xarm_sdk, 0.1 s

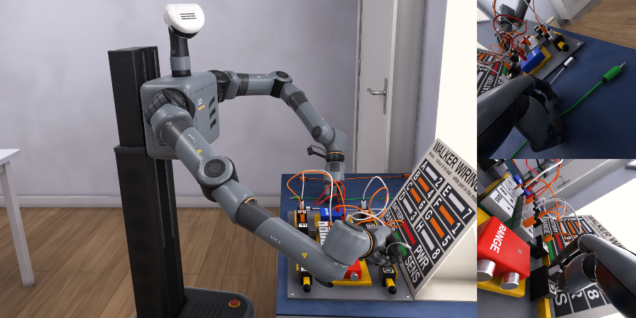R 680 -371 58, 46 28 -84, 16 90 39, 0, tips 14 46 121, 25 64 126, 6 54 124, -13 51 121. L 518 122 -1, 1 -1 -100, -10 100 -1, 7, tips 17 -30 107, 25 -63 109, 6 -44 75, -13 -40 67. Base. Camera 609 -1358 623, -26 92 -30, 97 26 -5
right.set_servo_cartesian([680.0, -370.9, 58.1, 154.9, 21.7, 159.9])
right.set_gripper_position(0)
right.move_thumb(13.5, 45.9, 120.5)
right.move_index(25.0, 63.8, 126.4)
right.move_middle(5.6, 54.1, 123.9)
right.move_ring(-12.9, 50.5, 121.1)
left.set_servo_cartesian([518.3, 121.8, -0.9, -179.6, 0.5, -174.4])
left.set_gripper_position(61)
left.move_thumb(17.1, -29.9, 107.4)
left.move_index(25.4, -62.7, 109.0)
left.move_middle(5.6, -43.9, 75.2)
left.move_ring(-13.1, -40.0, 66.9)
base.move(0.0, 0.0, 0.0)

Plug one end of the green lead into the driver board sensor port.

right.set_servo_cartesian([679.9, -372.7, 46.3, 155.6, 21.2, 160.0])
right.move_thumb(21.4, 69.8, 107.9)
right.move_index(22.7, 39.1, 116.9)
right.move_middle(5.6, 45.7, 119.9)
right.move_ring(-13.2, 50.9, 121.1)
left.set_servo_cartesian([519.6, 121.0, -3.6, -179.8, 0.3, -174.3])
left.set_gripper_position(2)
left.move_thumb(17.1, -33.9, 107.5)
left.move_index(24.4, -57.8, 109.0)
left.move_middle(5.6, -43.9, 75.3)
left.move_ring(-13.2, -40.1, 66.5)
